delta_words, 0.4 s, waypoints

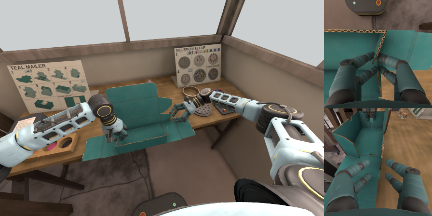R 74 505 410, -82 49 -28, -33 0 95, 33, tips 19 -25 131, 19 24 131, -19 24 131, -19 -24 131. L -217 495 272, 0 100 0, -97 0 -24, 0, tips 18 0 126, 19 -13 128, -19 -5 126, -19 7 129. Base. Camera 1351, 0 72 69, 100 0 0

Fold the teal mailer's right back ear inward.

R left 13 near 36 cw 4 tipleft 1 open 7t500497500i500504500m500504500r500496500 L left 3 down 9 away 1 tipaway 0t501487493i500527484m500522486r500472481 B500500500
